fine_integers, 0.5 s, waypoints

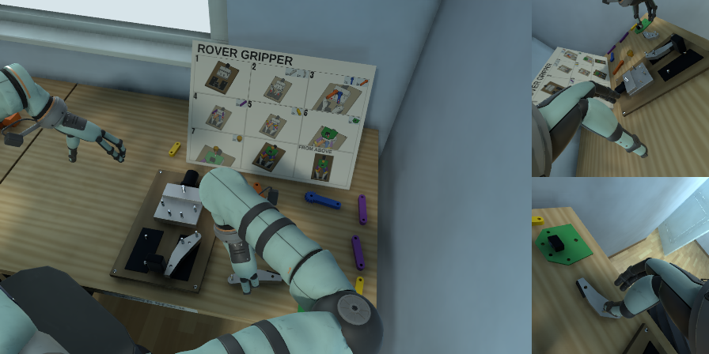R 405 -186 68, 27 4 -96, -70 -67 -23, 32, tips 13 17 104, 18 61 106, 3 62 105. L 380 214 139, 0 0 -100, -66 75 0, 81, tips 13 10 103, 18 -89 104, 3 -90 105. Base. Camera 132 -392 785, 52 35 -78, 60 -80 4
40528,-18597,6848,-27214,11936,-3548,3155,1322,1735,10445,1766,6140,10567,311,6158,10515,38009,21384,13930,-11006,29406,3,8060,1281,1040,10329,1781,-8912,10423,345,-8960,10523,0,0,0

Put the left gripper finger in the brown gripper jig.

42331,-18557,3015,-28851,12616,-282,3734,1222,1485,10445,1766,6390,10567,311,6408,10515,38051,21413,13910,-11003,29405,6,8060,1269,1025,10334,1784,-8896,10429,343,-8945,10527,17,-1,-2
